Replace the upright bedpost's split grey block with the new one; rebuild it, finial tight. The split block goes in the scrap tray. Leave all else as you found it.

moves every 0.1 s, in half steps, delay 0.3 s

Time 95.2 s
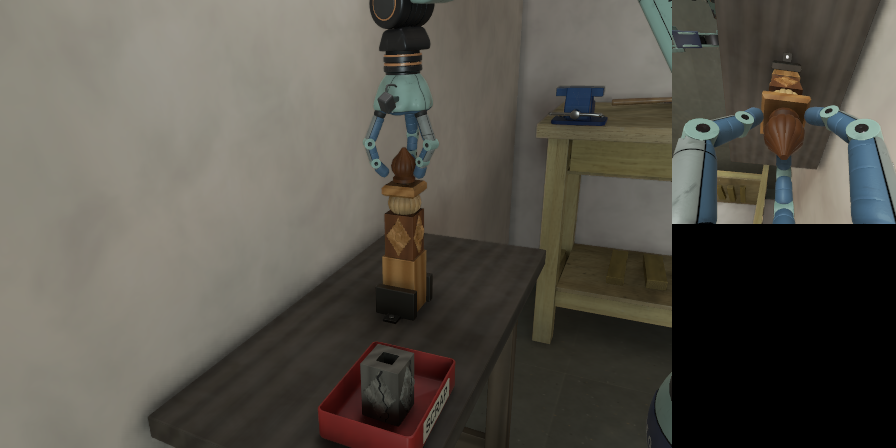C519 R526551472500600500419500559051t500467647i529516647m471516646e578463407

R500498500498396500500
R500500502498396500500
R500500502500396500500
R500500500500394500500
R500500498498394500500
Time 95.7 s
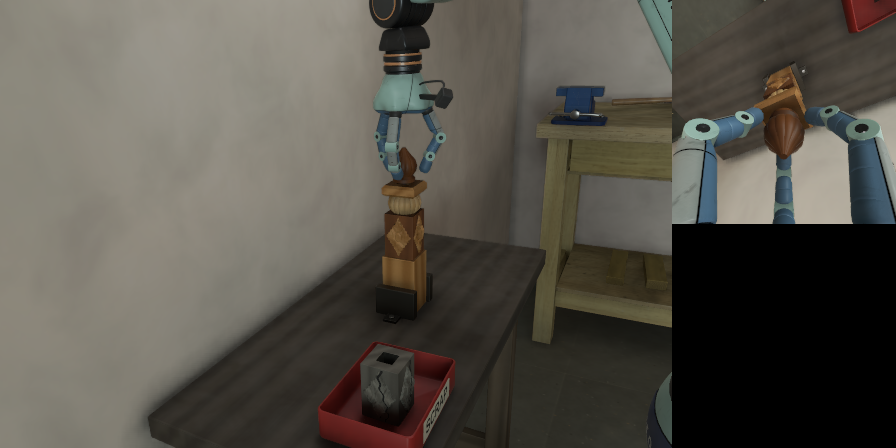C519 R526551472500600500407500464051t500467647i529516647m471516646e578463407

R500500500498396500500
R500498502500396500500
R500498500500394502500t500505500i495498500m505498500
R500500498498396502500m508495500
R500500500500400500500t500506500i495498500m504498500
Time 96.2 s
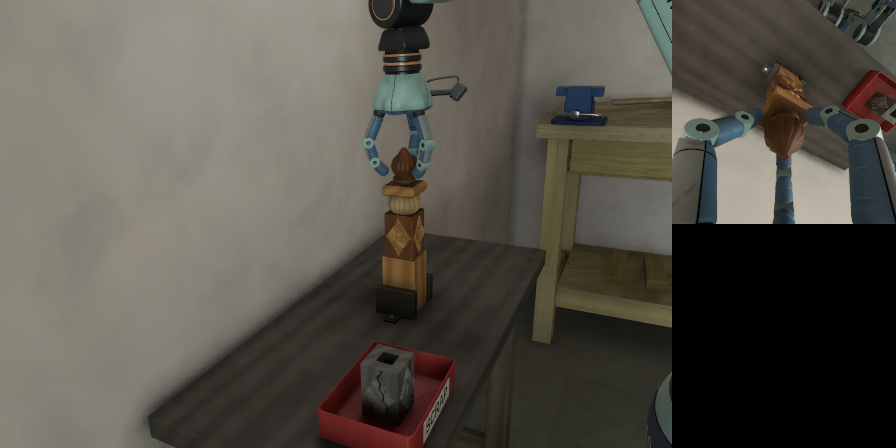C519 R526550472500600500471500404051t500467647i529516647m471516646e578463407

R500500502500426500500t500505500i495497500m504498500
R500500500500456500500t500501499i498499499m502499499
Rt500504498i495496498m506497498
R500500500500500500500t500507497i491494496m510495496
R500498500500508500500m510495496
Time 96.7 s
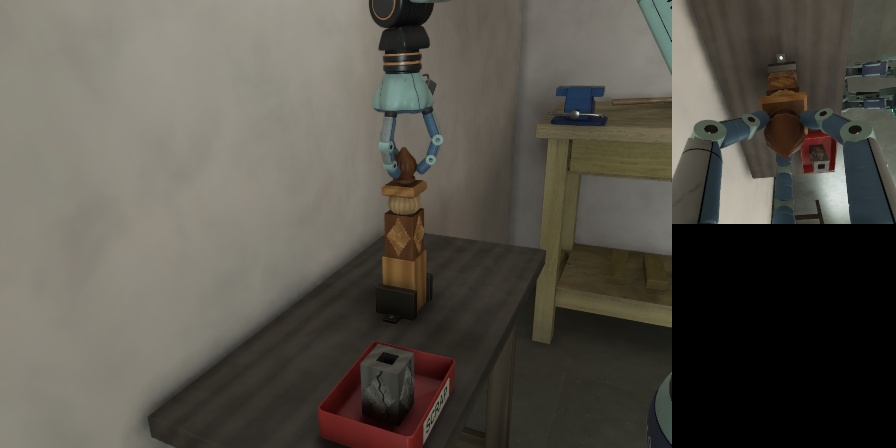C519 R526550472500600500545500411038t500474647i523514647m476513647e578463407

R500498500500516500500
R500500500500536500500i491495496
R500500500500558500500
R500500500502582500500t500505498i491496497m508495497
R500500500502596500500
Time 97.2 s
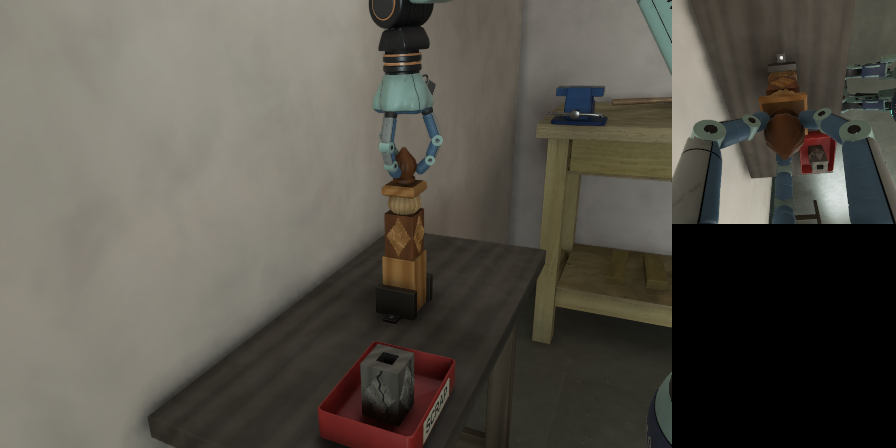C519 R526551472500600500527500404035t500475646i523512646m478513646e578463407

R500500500500604500500
R500500500500606500500t500507498i489495496m510494496
R500500500500606500500t500508497i488495495m511493495
R500500500500606500500t500509497i487494495m512493495
R500500500500606498500
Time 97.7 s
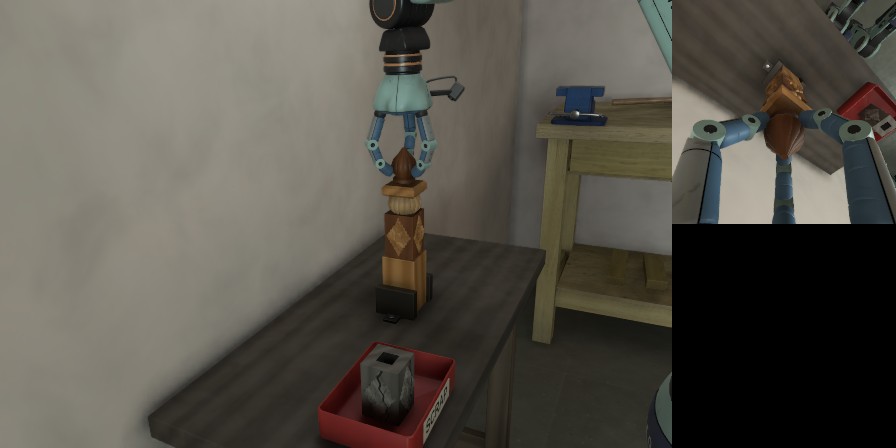C519 R526551472500600500438500421035t500475646i523512646m478512646e578463407

R500500500500606498500i487495495
R500500500502606500500
R500500500502606500500
R500500500500604500500
R498500502500606500500
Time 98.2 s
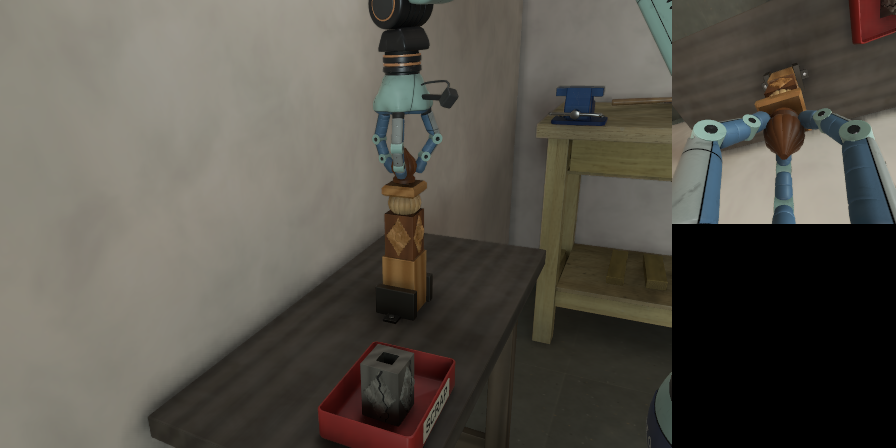C519 R526551472500600500400500510034t500475646i522512646m478512646e578463407

R500500502502606500500
R500500500502606500500
R500500500500606500500
R500500502500606500500
R500500502502604498500
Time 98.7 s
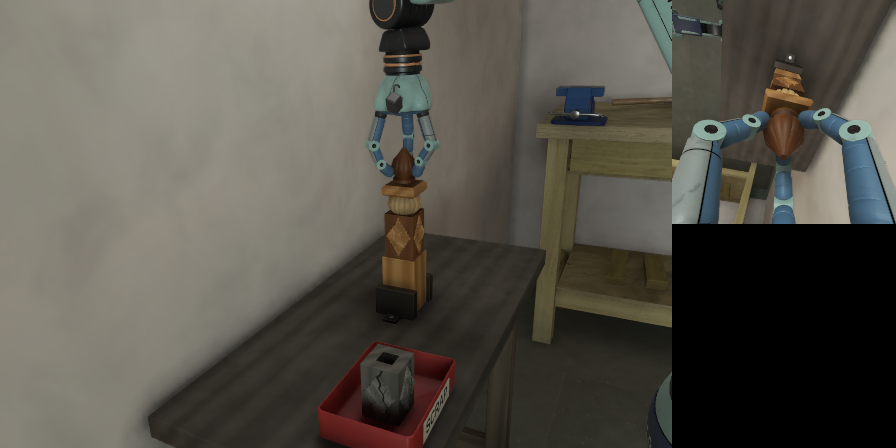C519 R526551472500600500446500584034t500475646i522512646m478512646e578463407

R500500500502604498500
R500500500502606500500
R500500502502608500500
R500500502500606500500
R500500502500600500500
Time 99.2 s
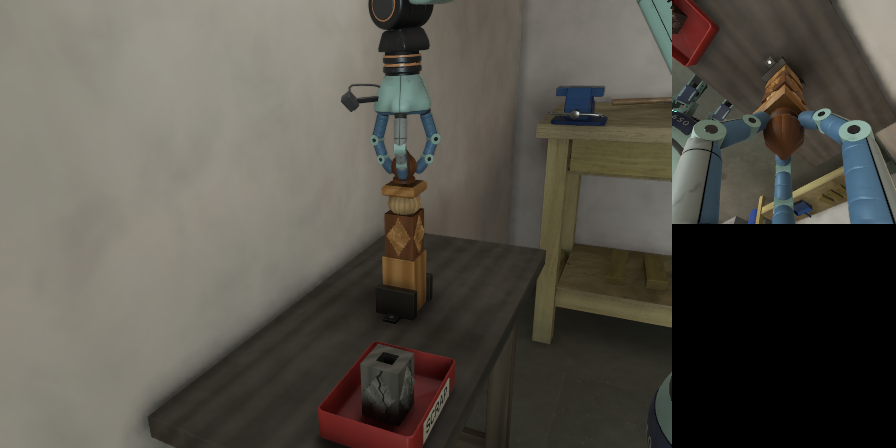C519 R526551472500600500542500591034t500475646i522512646m478512646e578463407

R500500500502576500500
R500500500502548500500
R500500500500524500500
hold
hold
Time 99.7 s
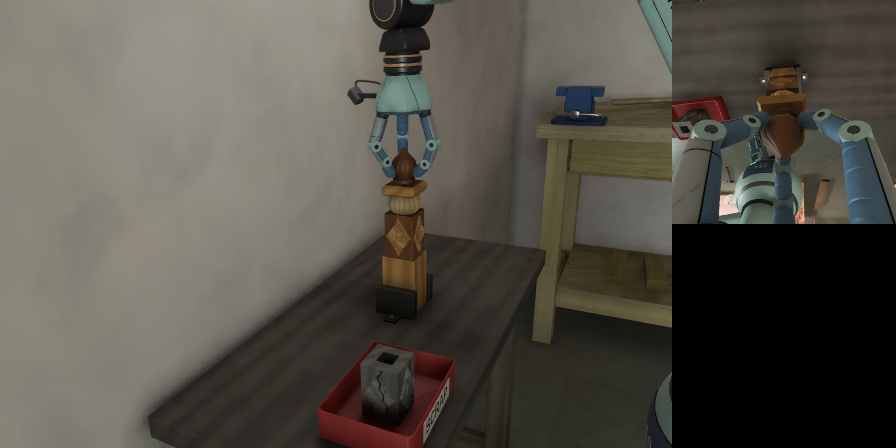C519 R526551472500600500594500535034t500475646i522513646m478512646e578463407

R500500502500496500500t500506497i491496496m510495496
R500500502500490500500t500502499i497499499m503498499
R500498500500476500500t500499500i501500500m499501500
R500498500500456500500t500497500i503501500m498502500
R500500500500428500500t500495500i505502500m497503500
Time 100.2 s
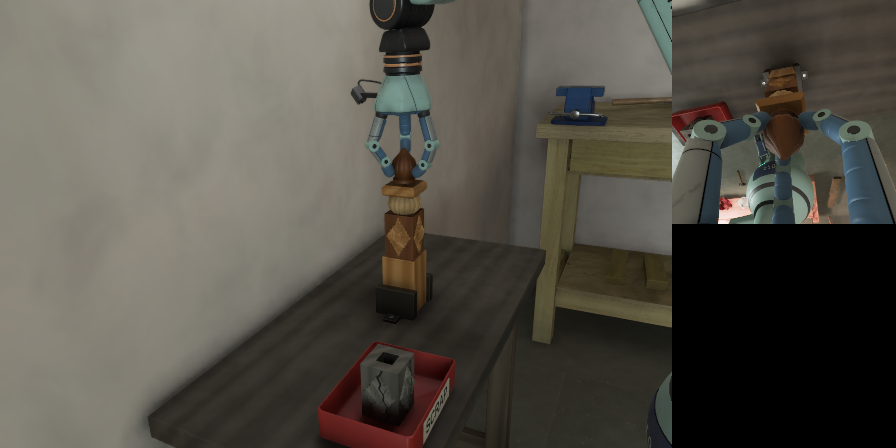C519 R526551472500600500594500534035t500475646i522513646m477511646e578463407

R500500500500404500500t500493500i506503500m496504500
R500500500498394500500
R500500500498392500500
R500500500500392500500
R500500500500390500500
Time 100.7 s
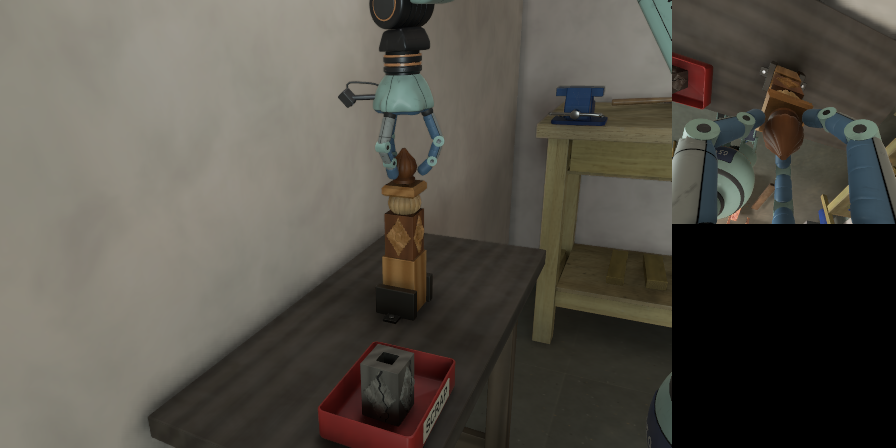C519 R526551472500600500538500592050t500467646i528516646m472516646e578463407

R500498500498390500500
R500498500498392500500
R500500500500390500500
R500500500500392500500
R500500500498392500500
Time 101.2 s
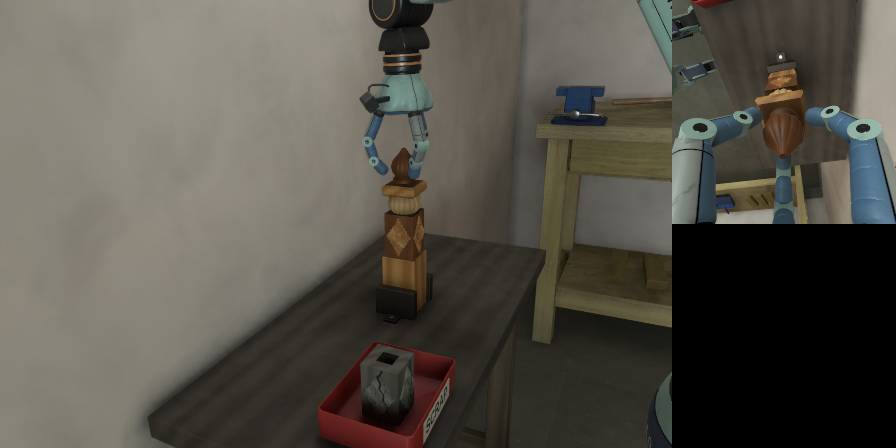C519 R526550472500600500440500580051t500466646i529517646m471516646e578463407

R500500500498392500500
R500500500498392500500
R500500500500390500500
R500500500500390500500
R500498500498390500500
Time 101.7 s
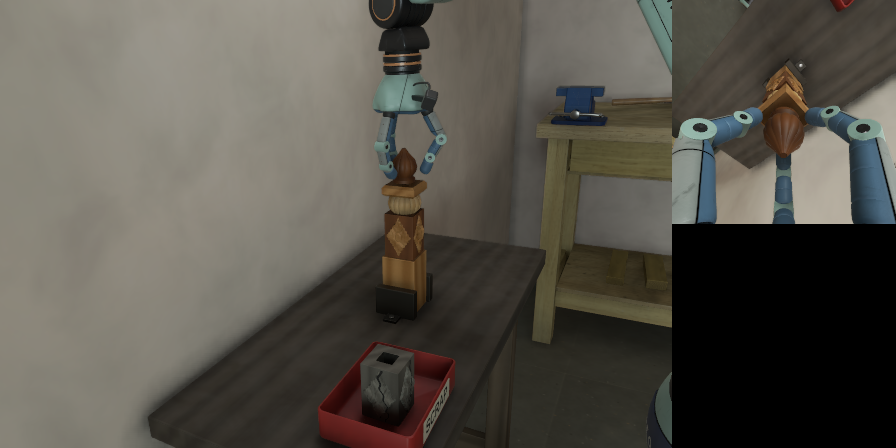C519 R526550472500600500400500500051t500466646i529517646m471516646e578463407

R500498500498390500500
R500500500498392500500
R500500500500392500500
R500500500500390502500t500505500i496497500m504498500
R500500500498392502500t500510500i492495500
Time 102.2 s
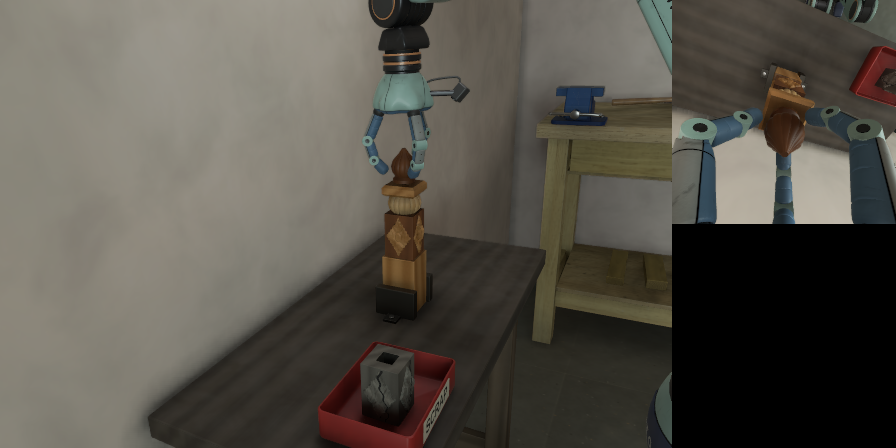C519 R526550472500600500449500414051t500466646i529517646m471516646e578463407

R500500500498396500500m504498500
R500500500500424500500t500504500i496498500m504498500
R500500500500456500500t500498500i501500500m504498500
Rm504498500
R500500500500500500500t500504499i495497499m504499499
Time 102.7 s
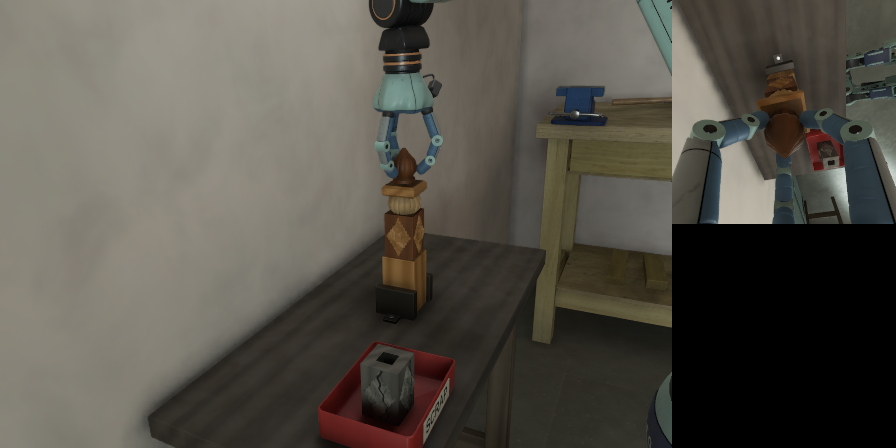C519 R526550472500600500539500408039t500474646i523514647m475514646e578463407

R500500500500508500500t500508498i490494497m508496497
R500500500500516500500t500511497i487492495m511494495
R500500500502536500500t500507498i490494496m509495496
R500498500502558500500i490495496
R500498500500580500500
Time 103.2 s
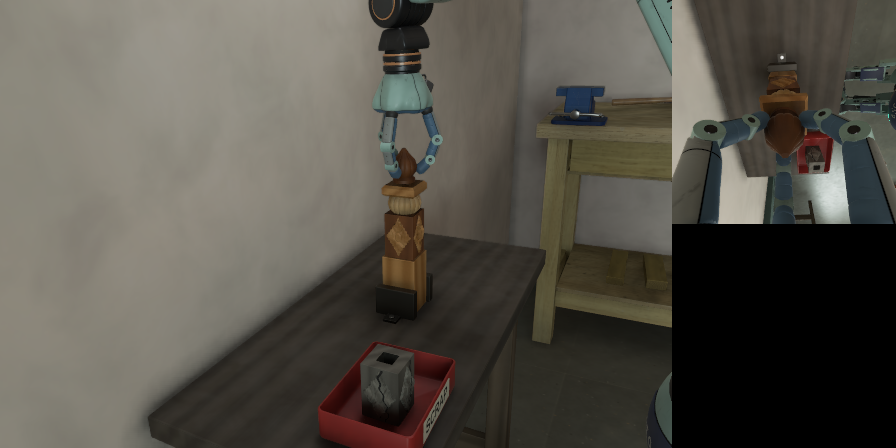C519 R526550472500600500537500407035t500475646i523513647m477513646e578463407

R500498500500596500500
R500498500500602500500t500507497i489495495
R500498500502602500500t500509497i487494495m510494496
R500498500502604500500t500510496i486494494m511493495
R500498500500602500500i485493493m512492494
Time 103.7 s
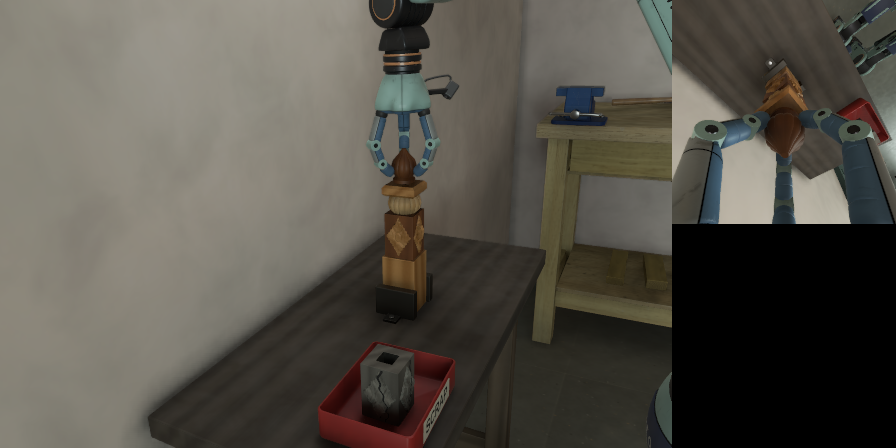C519 R526550472500600500466500406036t500475646i523513647m477513646e578463407

R500498500500602500500i485494494
R498498500500602500500m512493495
R498498500500604500500
R500498500502604500500
R500498500502602498500
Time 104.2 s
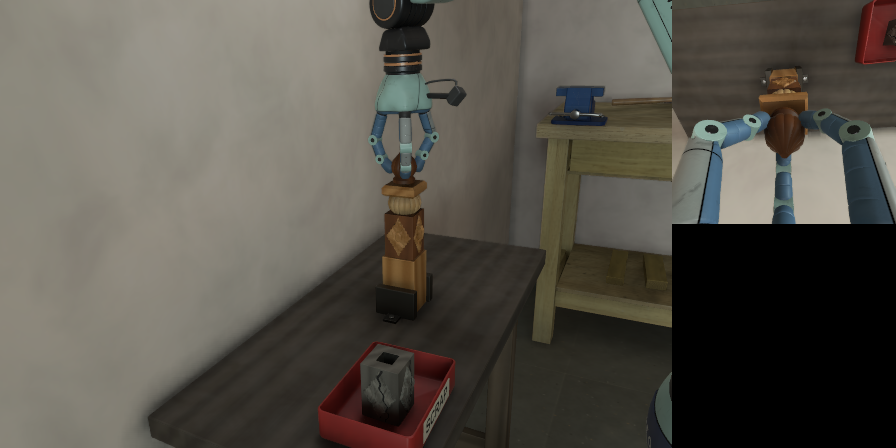C519 R526551472500600500401500485035t500475646i522513646m477512646e578463407

R498498502500602500500
R498498502500604500500
R500498502502604500500
R500498502502602500500
R500498502502602500500
